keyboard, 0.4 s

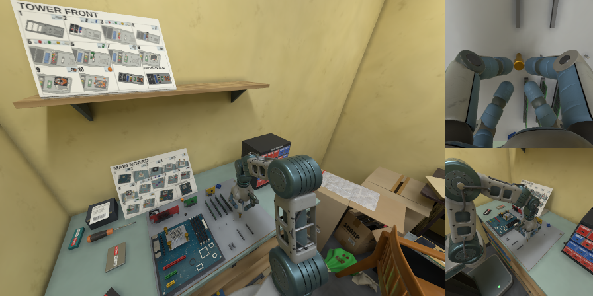R 97 644 529, 0 100 0, -97 0 25, 28, tips 0 -24 157, 24 0 157, 0 23 157, -23 0 157. Base. Camera 739, 0 48 88, 100 0 0

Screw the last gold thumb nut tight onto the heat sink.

> f4 w1
